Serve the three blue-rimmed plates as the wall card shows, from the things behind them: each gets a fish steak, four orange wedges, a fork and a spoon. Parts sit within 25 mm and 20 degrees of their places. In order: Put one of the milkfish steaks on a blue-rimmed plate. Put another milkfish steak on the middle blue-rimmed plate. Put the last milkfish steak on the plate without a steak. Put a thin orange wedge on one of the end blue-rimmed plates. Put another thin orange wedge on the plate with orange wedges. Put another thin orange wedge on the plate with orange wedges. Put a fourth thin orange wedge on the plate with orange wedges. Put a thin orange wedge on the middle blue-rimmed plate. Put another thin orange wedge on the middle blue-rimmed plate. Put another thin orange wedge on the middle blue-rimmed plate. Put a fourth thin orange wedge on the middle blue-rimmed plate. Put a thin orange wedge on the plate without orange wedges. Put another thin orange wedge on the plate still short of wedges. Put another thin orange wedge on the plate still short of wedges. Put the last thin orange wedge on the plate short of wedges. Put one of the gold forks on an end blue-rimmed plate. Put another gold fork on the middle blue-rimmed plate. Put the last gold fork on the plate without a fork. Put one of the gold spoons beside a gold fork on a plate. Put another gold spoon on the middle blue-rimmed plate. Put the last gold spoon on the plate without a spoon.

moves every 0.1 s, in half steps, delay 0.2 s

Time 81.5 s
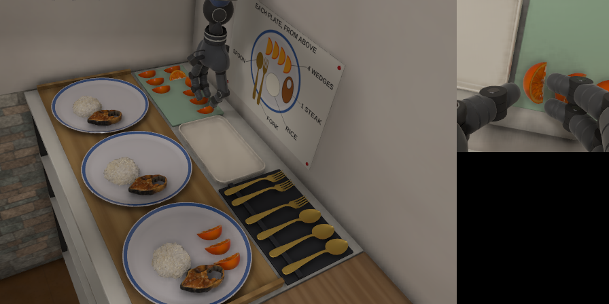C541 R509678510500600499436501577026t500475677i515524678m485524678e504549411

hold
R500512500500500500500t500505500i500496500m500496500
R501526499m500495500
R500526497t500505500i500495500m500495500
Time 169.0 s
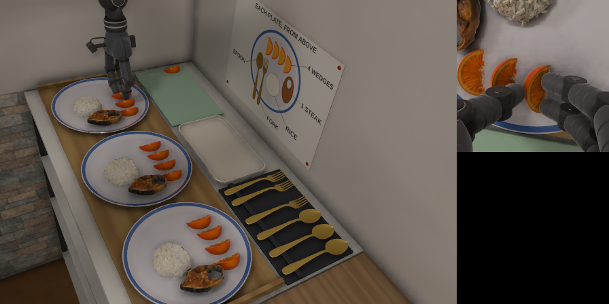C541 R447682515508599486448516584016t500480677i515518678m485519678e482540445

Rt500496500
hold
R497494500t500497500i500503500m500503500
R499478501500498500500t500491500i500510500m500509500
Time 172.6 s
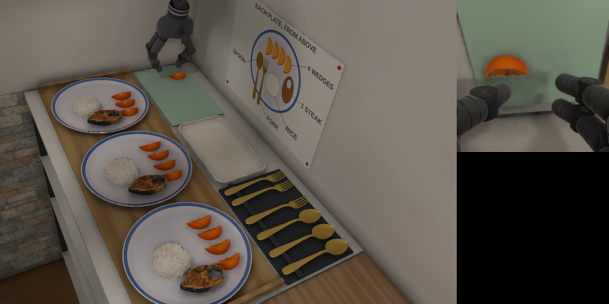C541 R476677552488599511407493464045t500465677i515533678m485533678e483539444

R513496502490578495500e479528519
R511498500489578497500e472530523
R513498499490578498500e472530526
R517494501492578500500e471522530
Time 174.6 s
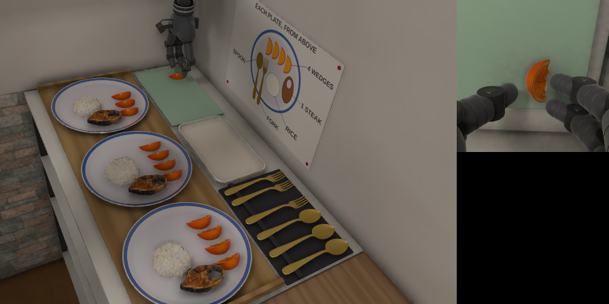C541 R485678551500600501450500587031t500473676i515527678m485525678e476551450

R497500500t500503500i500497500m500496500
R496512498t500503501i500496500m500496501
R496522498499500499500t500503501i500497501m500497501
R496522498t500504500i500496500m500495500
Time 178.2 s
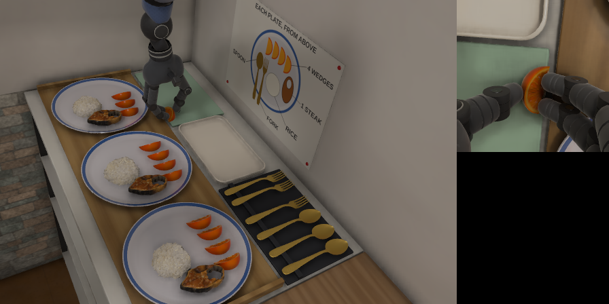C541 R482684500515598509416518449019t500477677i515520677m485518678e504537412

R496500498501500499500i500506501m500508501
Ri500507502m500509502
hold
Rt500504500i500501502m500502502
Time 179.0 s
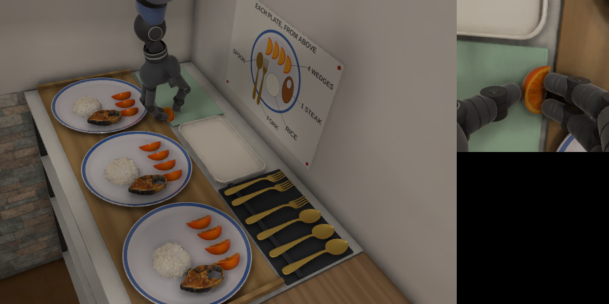C541 R481684500518598511416521450021t500477676i515520677m485520677e504537412

Rt500499500i500501500m500496500
R500498503t500502499i500499499m500500499
R500492503t500505498i500497499m500498499
R499482501t500506498
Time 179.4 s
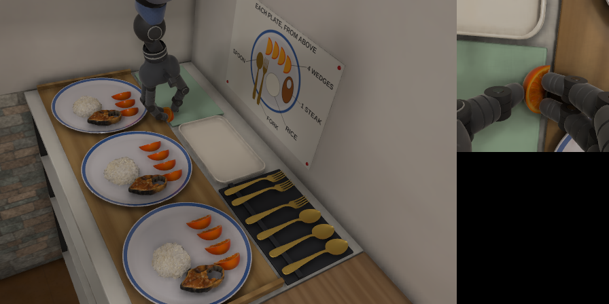C541 R481684500518598510416521449017t500479677i515519678m485518678e504537412

R499464499
R497454497i500496499m500497499
R496466498m500496499
hold
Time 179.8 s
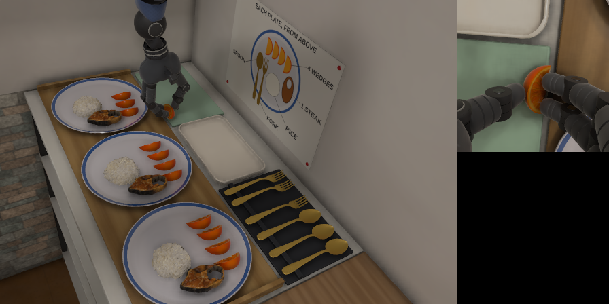C541 R482681500518598511416521450016t500481676i515519678m485519678e505535411

hold
hold
hold
hold
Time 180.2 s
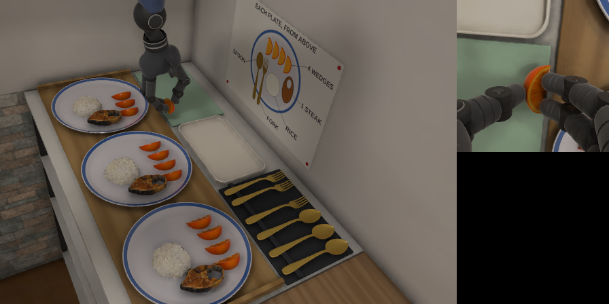C541 R481677500518598511416521450015t500481676i515518678m485519678e505533410

R489482502500508500500
R477468510500522503500
R454468524498546504500
R434478534497568506500
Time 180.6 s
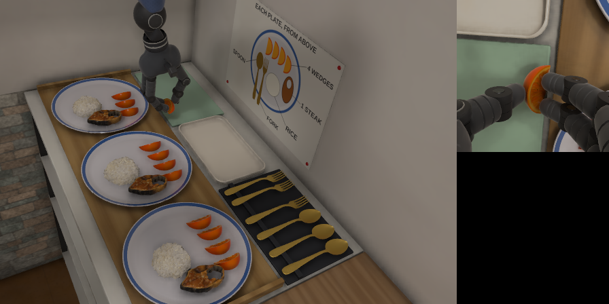C541 R481676500518598510415521452015t500481676i515518678m485519678e505532411

R421488541498582507500e456522579
R418494543500588508500e455528575
R416496542500590508500e458542563
R418498538502590509500e463540554
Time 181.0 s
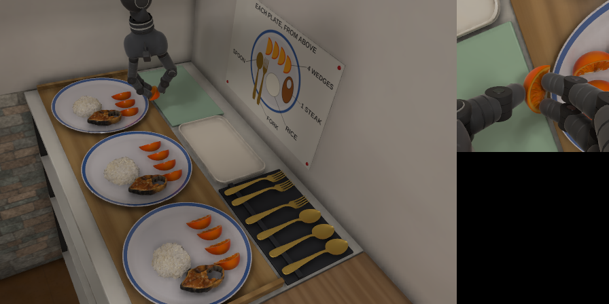C541 R468671507516599502401516495015t500481676i515518678m485519678e499534422

R422502537504586507500e461512552
R426506535504580507500e464518547
R437522531505568506500e475538529
R450540522504554504500
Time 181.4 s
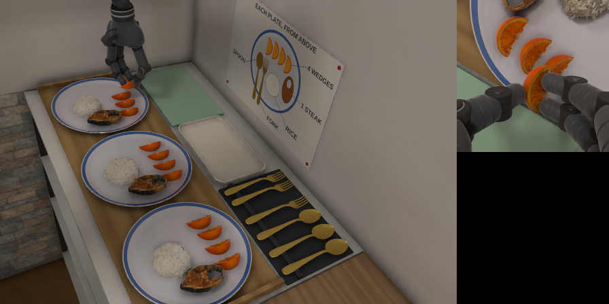C541 R451672515508600495419510558015t500481676i515518678m485518678e490540435

R471540513503532503500
R487536504501512501500
R496522498
hold
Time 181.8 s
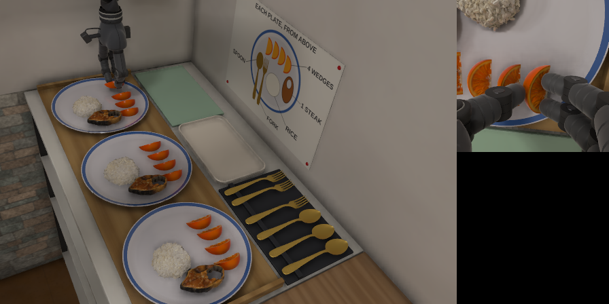C541 R440679521503600494449506586015t500481676i515518678m485518678e485548440

hold
R497496500
Rt500502500i500497499m500497499
R497496500t500501500i500499500m500499500
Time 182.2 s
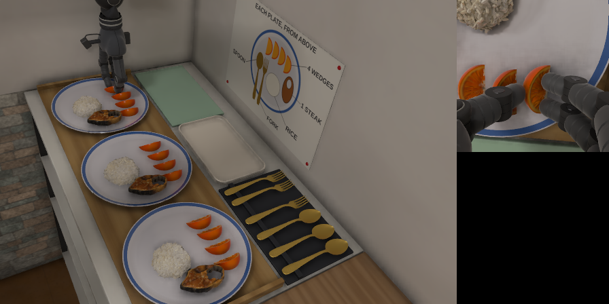C541 R440682521503600495449506586015t500481676i515518678m485518678e485551440

Rt500499500i500501500m500501500
Rt500498500i500502500m500503500
Rt500497500i500504500m500504500
Rt500497500i500504500m500504500
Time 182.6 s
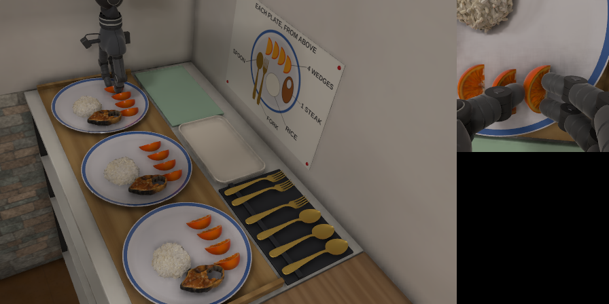C541 R440682521503600495449506586016t500480676i515519678m485519678e485550440

hold
R499492499i500501500m500501500
R502476496
R509458489501500499500m500499500
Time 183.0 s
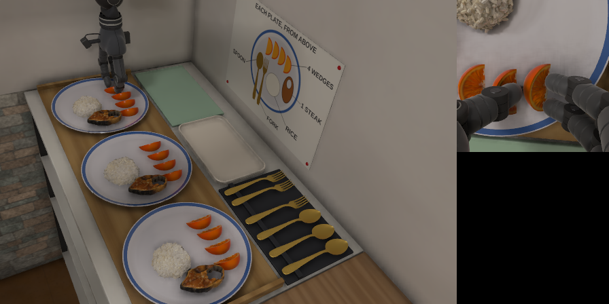C541 R440682521503600495449506586024t500477676i515523678m485523678e485550440

R538452468e536468459
R570456443e554466431
R592470426501500501500e564474411
R601486418e563486401
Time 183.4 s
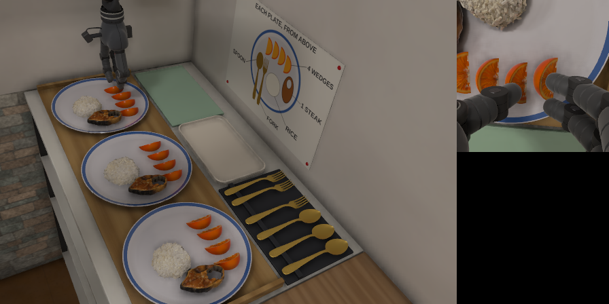C541 R444675518503600496449506586024t500476676i515523678m485523678e489546435

R604494415e558494398
R604494415e552492394
R604498412500500500500e548494393
R605496414501500501500e542492393
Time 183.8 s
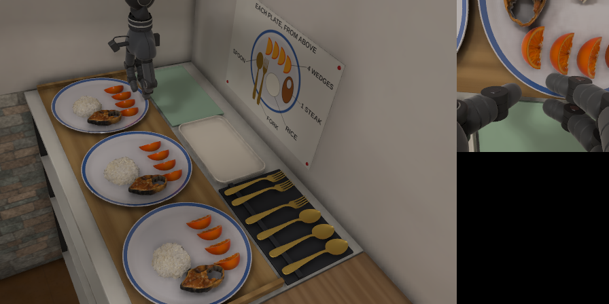C541 R466671501503600497449504586024t500476676i515523678m485522678e503541414

R605498414e537494392
R605496414e530492396
R604498412500500500500e525498400
R607494415e518492402
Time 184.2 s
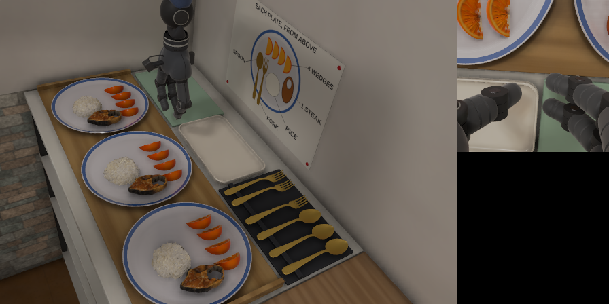C541 R489671482502600498449503586024t500476676i515523678m485522678e513538390

R605498411501500501500e516500406
R607494415e511496408
R602502413e506504418
R601498418501500499500e506498429
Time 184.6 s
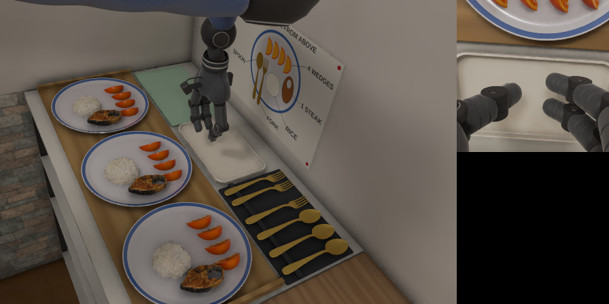C541 R513670463500600499449501586024t500476676i515523678m485522678e518536367

R591506424
R576516435
R551524458
R523530478
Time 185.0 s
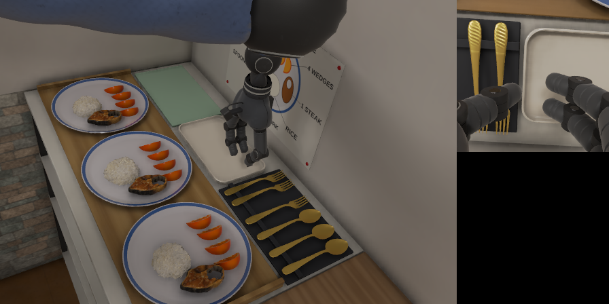C541 R535672444500600500449500586024t500476676i515523678m485522678e519536350

R506518495
R500504497
hold
R496496498
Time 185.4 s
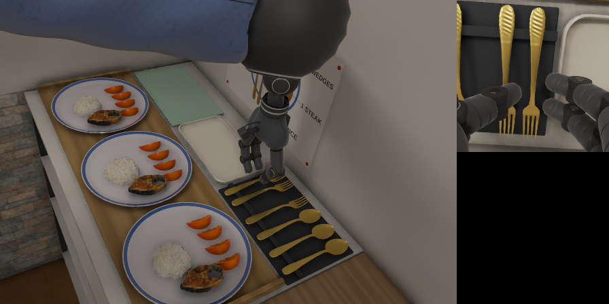C541 R543678438500600499449500586024t500476676i515523678m485522678e518539347

hold
hold
hold
R497496503
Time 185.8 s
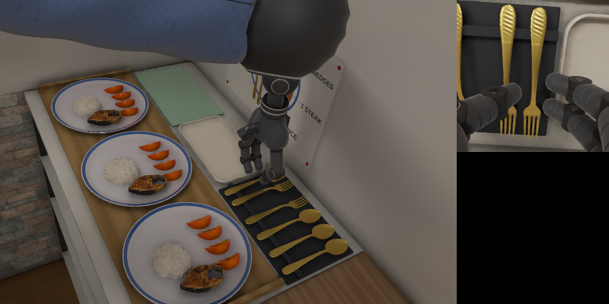C541 R543678438500600499449501586024t500476676i515523678m485522678e518539347

hold
hold
hold
R499514499501500501500i500499500m500499500
R500530500t500504499i500497499m500497499
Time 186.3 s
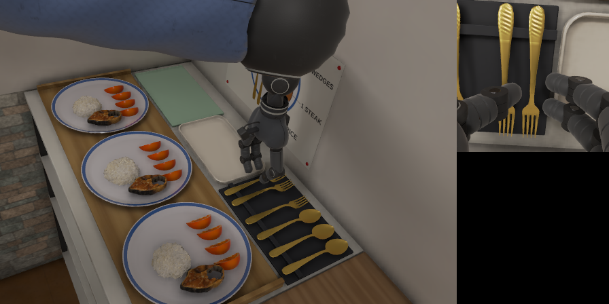C541 R543678439500600499449501586024t500476676i515523678m485522678e518539347

R499534501t500503500i500496500m500497500e499518520
R497528500t500501500i500498500m500499500e499514517
R497516500t500503499i500497499m500497499e498506510
Rt500500501i500499500m500500501e498506504
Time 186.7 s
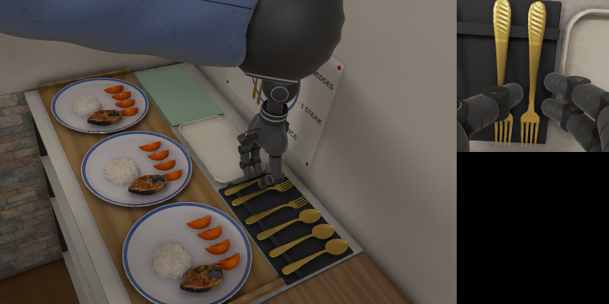C541 R543684439499600500449500586019t500479676i515521678m485520678e518541349

Rt500503500i500498500m500498500
R497502497t500505499i500496499m500496499
Rt500508497i500494498m500494498
R496500498t500510496i500492497m500492497
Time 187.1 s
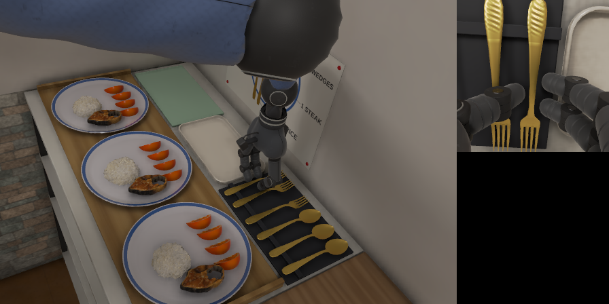C541 R543685439500600500449500586016t500480676i515519678m485519678e518542350

R494496500t500508497
Rt500506498i500495499m500495499
Ri500495499
R497494500
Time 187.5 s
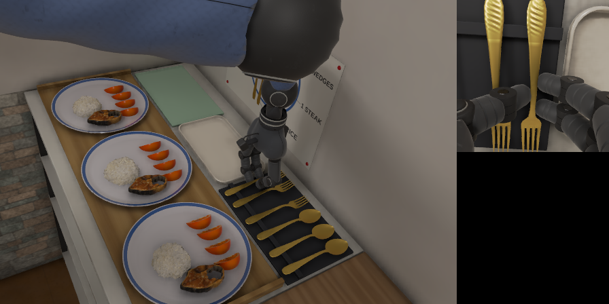C541 R543686439500600500449500586004t500487673i515513676m485513676e518542350

R497492500t500506498i500494498m500495498
R497486500
R497478500
R499464499i500494498m500494499
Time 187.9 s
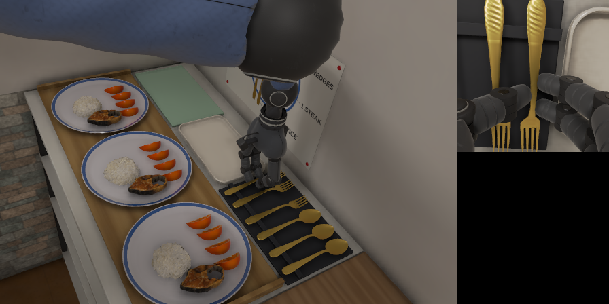C541 R543685439500600500449500586003t500487674i515513676m485513676e518542350

R499456499t500507498
R496470498
Ri500493498m500494498
R499496501
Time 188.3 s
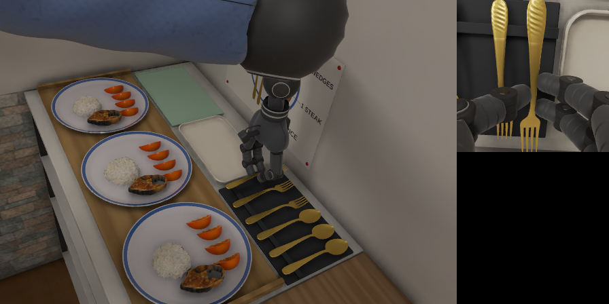C541 R543679439500600500449500586003t500487674i515513676m485512677e518539347

R499496501
Rt500508497i500492497m500493497
hold
hold
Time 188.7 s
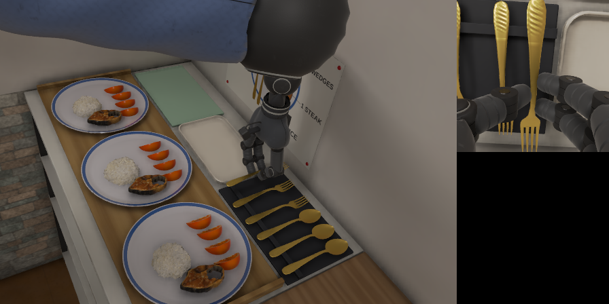C541 R543678439500600500449500586003t500487675i515513677m485513677e518539347

R497494497
hold
hold
hold
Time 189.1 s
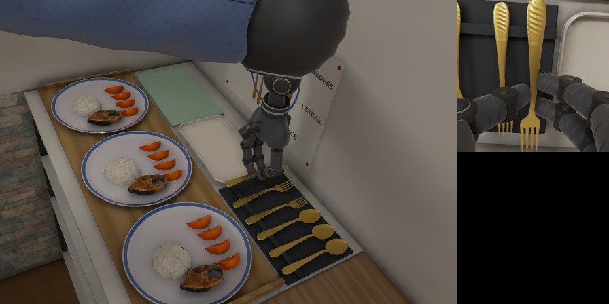C541 R543677439500600500449500586003t500487675i515513677m485512677e518539347

R486482505
R470470512
R442466526
R412474540e499490525
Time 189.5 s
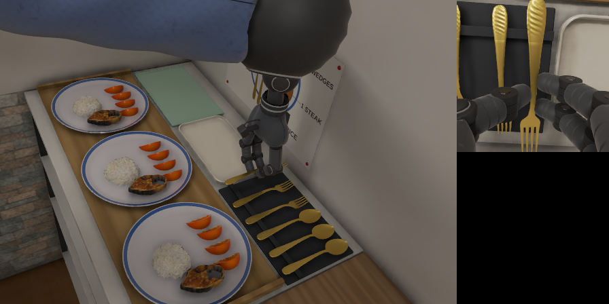C541 R542675440500600500449500586003t500487675i515513677m485512677e518539346

R392482551500500500500e500492541
R385490552e499500550
R380496553e498508554
R382496555500502500500e496508564
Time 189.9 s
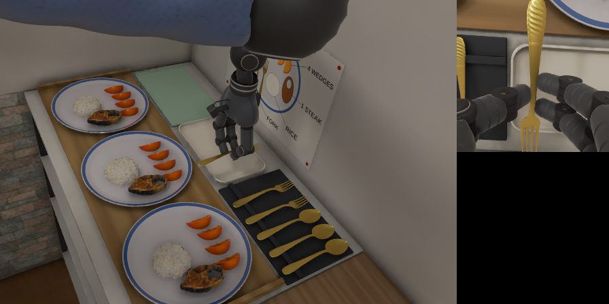C541 R523671449500600500449500586002t500487675i515513677m485512677e519536351

R382496555e494510571
R380496556500500500500e491510579
R379498555e488514582
R380494556500500500500e486512582
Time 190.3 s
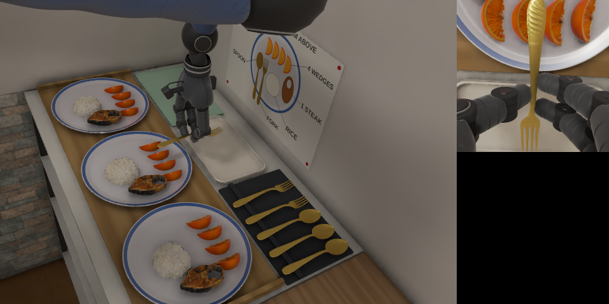C541 R497671461501600500450500586002t500487675i515513677m485512677e518537365

R379498555e481514588
R380498556e477514592
R382498555500502500500e472514594
R380496556e467514596
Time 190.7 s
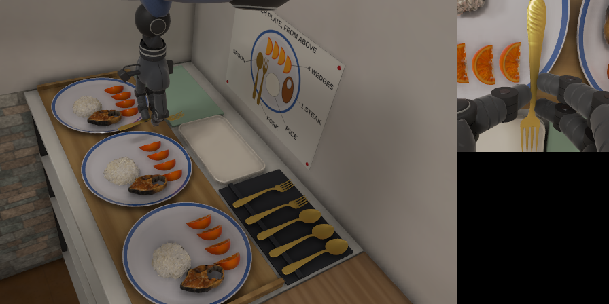C541 R471671473501600500450501586002t500487675i515513677m485512677e514539384

R379496555e461516599
R380498553e455518599
R382498555e449518599
R385500555503500500500e447518593
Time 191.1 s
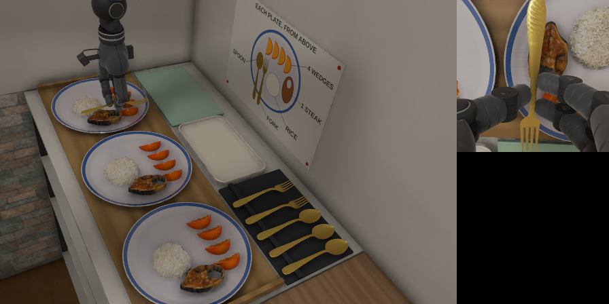C541 R446671486502600500450501587002t500487675i515513677m485512677e507542407

R391506550e444522587
R402514541e445524579
R421528532
R442538526
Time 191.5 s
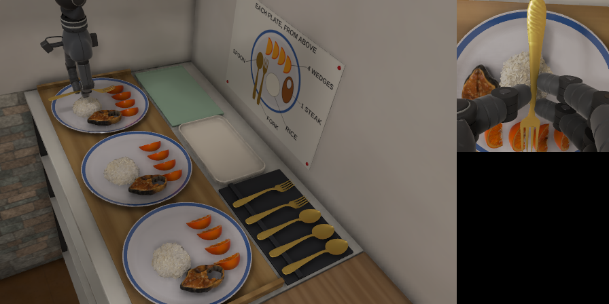C541 R422672497502600500450500587002t500487675i515513677m485512677e495545428

R468542513
R487536504
R497520500
hold
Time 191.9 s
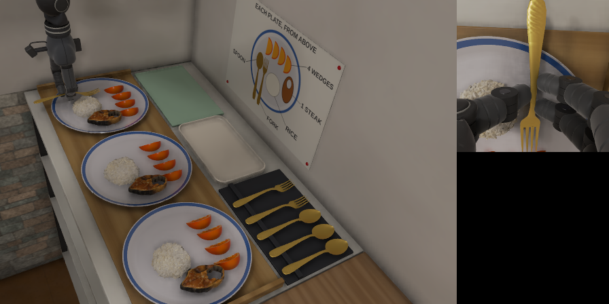C541 R412681502502600500451501587002t500487675i515513677m485512677e486552439

R497498500500502500500
hold
hold
hold
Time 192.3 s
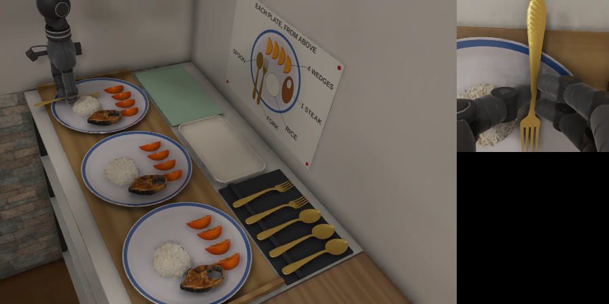C541 R412683502501600500451500587002t500487675i515513677m485512677e485555439

hold
R499498499
R500498497
hold
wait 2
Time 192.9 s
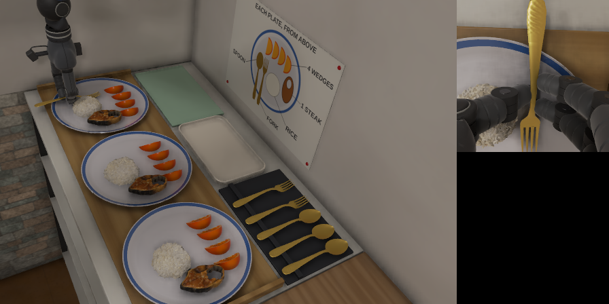C541 R412683502501600500451500587002t500487675i515513677m485512677e486555439

R497496500t500504499i500496499m500496499
Rt500501500i500499500m500499500
Rt500499500i500501500m500502500
Rt500497500i500503500m500503500
hold
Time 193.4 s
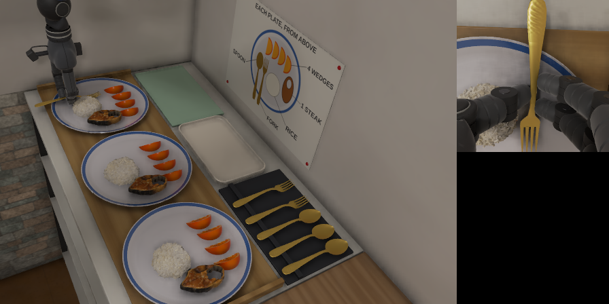C541 R412683502501600500451500587004t500487675i515513677m485513677e486555439

hold
Rt500498500m500502500
R497494500t500495501i500505501m500505501
R500476497t500493501i500506501m500506501
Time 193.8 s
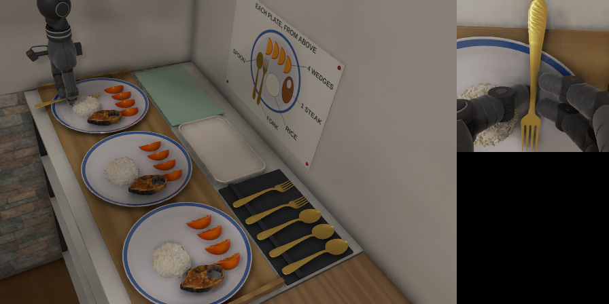C541 R412683502501600500451500587009t500484675i515516677m485515677e486555439

R507458493
R538450479i500503500m500503500e531464466
R569452463t500498500m500502500e549458441
R595466450500498500500e563468415
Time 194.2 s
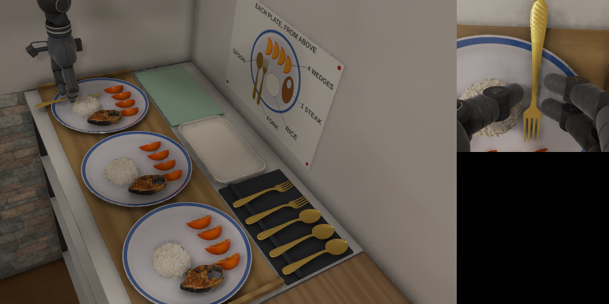C541 R413678502501600501451500587020t500478676i515521678m485521678e487552437

R607484442e563478403
R613490439
R614494438499498499500
R614496438
